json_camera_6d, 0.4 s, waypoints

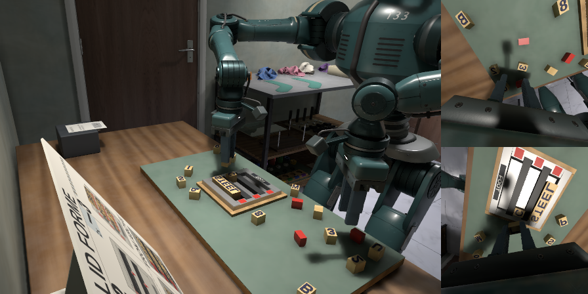R 19 22 808, -3 92 39, -41 35 -84, 23. L 233 117 569, -4 92 39, 8 -38 92, 32. Base. Camera 423, 4 -92 -39
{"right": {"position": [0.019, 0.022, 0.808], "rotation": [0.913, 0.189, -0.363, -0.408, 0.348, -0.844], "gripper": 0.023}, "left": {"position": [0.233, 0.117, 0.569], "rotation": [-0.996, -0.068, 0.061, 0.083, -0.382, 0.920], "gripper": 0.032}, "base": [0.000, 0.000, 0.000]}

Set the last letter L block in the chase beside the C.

{"right": {"position": [0.040, 0.044, 0.776], "rotation": [0.572, 0.329, -0.752, -0.820, 0.195, -0.538], "gripper": 0.014}, "left": {"position": [0.233, 0.117, 0.569], "rotation": [-0.996, -0.068, 0.061, 0.082, -0.383, 0.920], "gripper": 0.032}, "base": [0.000, 0.000, 0.000]}
